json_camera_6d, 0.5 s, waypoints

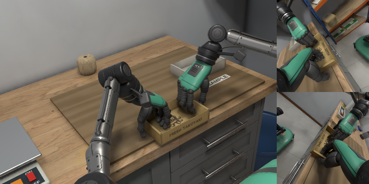R 179 43 927, 18 80 57, -81 45 -37, 14, tips 15 37 125, 21 66 125, 4 66 125, -13 64 122, -28 55 110. L 44 104 867, 3 87 50, -83 29 -47, 58, tips 15 -11 124, 21 -83 126, 4 -83 126, -12 -83 121, -27 -86 109. Base. Camera 583, -9 -84 -53
{"right": {"position": [0.179, 0.043, 0.927], "rotation": [0.554, 0.398, -0.732, -0.814, 0.446, -0.373], "gripper": 0.014, "thumb": [0.015, 0.037, 0.125], "index": [0.021, 0.066, 0.125], "middle": [0.004, 0.066, 0.125], "ring": [-0.013, 0.064, 0.122], "little": [-0.028, 0.055, 0.110]}, "left": {"position": [0.044, 0.104, 0.867], "rotation": [0.552, 0.402, -0.731, -0.834, 0.292, -0.469], "gripper": 0.058, "thumb": [0.015, -0.011, 0.124], "index": [0.021, -0.083, 0.126], "middle": [0.004, -0.083, 0.126], "ring": [-0.012, -0.083, 0.121], "little": [-0.027, -0.086, 0.109]}, "base": [0.000, 0.000, 0.000]}

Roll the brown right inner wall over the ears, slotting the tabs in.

{"right": {"position": [0.179, 0.044, 0.929], "rotation": [0.552, 0.396, -0.734, -0.814, 0.445, -0.372], "gripper": 0.000, "thumb": [0.017, 0.061, 0.114], "index": [0.021, 0.053, 0.121], "middle": [0.004, 0.058, 0.122], "ring": [-0.012, 0.059, 0.121], "little": [-0.028, 0.063, 0.110]}, "left": {"position": [0.043, 0.114, 0.871], "rotation": [0.550, 0.398, -0.734, -0.835, 0.268, -0.480], "gripper": 0.058, "thumb": [0.015, -0.011, 0.125], "index": [0.021, -0.082, 0.126], "middle": [0.004, -0.085, 0.126], "ring": [-0.012, -0.083, 0.121], "little": [-0.027, -0.086, 0.109]}, "base": [0.000, 0.000, 0.000]}
